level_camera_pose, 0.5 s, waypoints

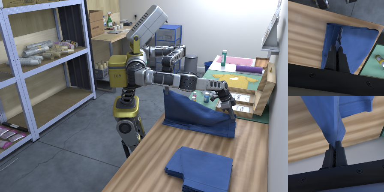R 508 754 1249, 41 91 -10, 43 -10 90, 3. L 130 669 1427, 0 100 0, 43 0 90, 3. Base. Camera 893, -1 44 90, 100 3 0
R627689562541591490543490590003 L533667607500600500543500590003 B500500500

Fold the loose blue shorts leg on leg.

R623687552539591488543493590000 L527663594500600500543500590000
